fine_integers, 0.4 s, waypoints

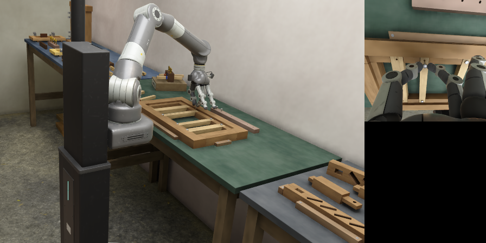R 627 247 980, 0 -4 -100, -3 -100 4, 9, tips 0 -18 176, 30 114 166, 0 15 178, -30 120 161. Base. Camera -623 -1294 1584, 57 75 -34, 81 -58 9
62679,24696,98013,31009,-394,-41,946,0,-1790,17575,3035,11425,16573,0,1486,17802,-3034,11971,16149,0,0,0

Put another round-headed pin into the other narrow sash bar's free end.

62649,24699,97004,31008,-394,-34,0,0,-1620,17505,3034,12042,15996,0,1191,17661,-3034,12048,16107,6,0,-7
